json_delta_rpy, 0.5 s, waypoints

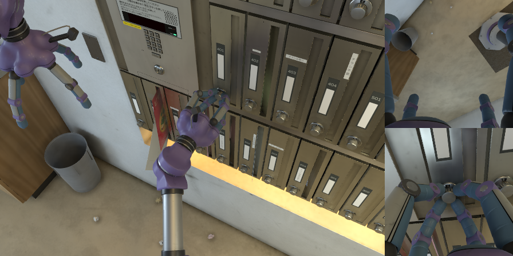R 831 -412 1088, 86 -51 0, -31 -53 -79, 23, tips 0 -23 179, 22 1 179, -1 20 179, -20 0 179. L 737 18 1265, 0 0 -100, -44 -90 0, 195, tips 0 110 179, 110 0 179, 0 -110 179, -110 0 179. Camera 137 -389 1881, 59 6 -80, -1 -100 -8

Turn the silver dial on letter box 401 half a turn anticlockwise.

{"right": {"position": {"x": -13.2, "y": 7.7, "z": -0.1}, "rotation": {"roll": -0.2, "pitch": 0.2, "yaw": 0.0}, "grip": 0.47, "thumb": {"thumb_x": 0.0, "thumb_y": -33.8, "thumb_z": 0.5}, "index": {"index_x": 37.2, "index_y": -0.7, "index_z": -0.1}, "middle": {"middle_x": 0.7, "middle_y": 40.2, "middle_z": -0.1}, "ring": {"ring_x": -40.2, "ring_y": -0.1, "ring_z": -0.1}}, "left": {"position": {"x": 0.0, "y": -0.1, "z": 0.0}}}
